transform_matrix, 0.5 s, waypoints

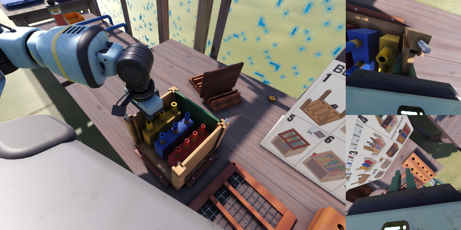R 440 -366 302, 0 0 -100, -86 -51 0, 14. L 412 250 77, 0 0 -100, 29 96 0, 8. Base. Head 29 52. Camera 189 36 481, 55 30 -78, 48 -88 0
right matrix: 0.506 -0.862 -0.003 0.440 -0.862 -0.506 0.001 -0.366 -0.003 0.002 -1.000 0.302; gripper: 0.014
left matrix: -0.957 0.289 0.004 0.412 0.289 0.957 -0.004 0.250 -0.004 -0.003 -1.000 0.077; gripper: 0.008
base: 0.000 0.000 0.000
head: 0.500 0.899

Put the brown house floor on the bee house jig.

right matrix: 0.506 -0.862 -0.003 0.440 -0.862 -0.506 0.001 -0.365 -0.003 0.002 -1.000 0.301
left matrix: -0.957 0.289 0.005 0.412 0.289 0.957 -0.005 0.250 -0.006 -0.004 -1.000 0.078; gripper: 0.023
head: 0.491 0.896
